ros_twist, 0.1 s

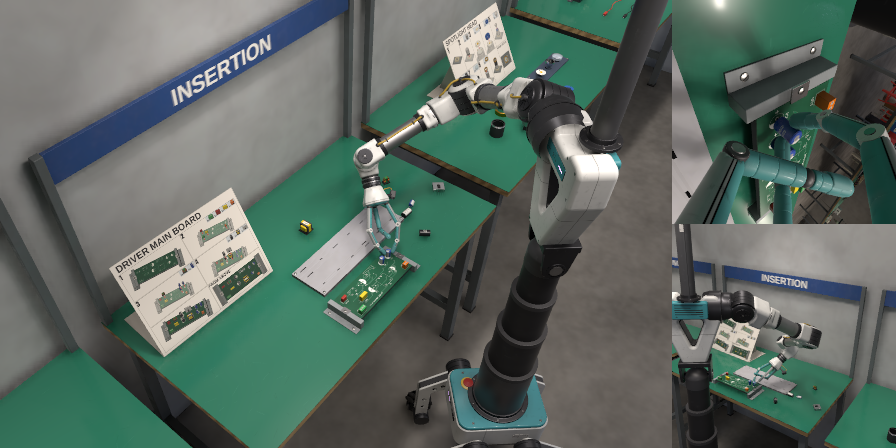R 364 -283 49, -19 74 -65, -13 64 76, 41, tips 0 53 154, 12 6 202, -12 5 201. Base. Camera 578 1031 1513, -3 -70 -71, -100 4 0

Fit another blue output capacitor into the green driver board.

twist: {linear: {x: 0.000, y: -0.001, z: -0.011}, angular: {x: 0.00, y: 0.00, z: 0.00}}
gripper: {position: 0.026}
thumb: {thumb_x: 0.000, thumb_y: 0.000, thumb_z: 0.000}
index: {index_x: 0.000, index_y: 0.000, index_z: 0.000}
middle: {middle_x: 0.000, middle_y: 0.000, middle_z: 0.000}
cmd_vel: {linear: {x: 0.000, y: 0.000}, angular: {z: 0.00}}
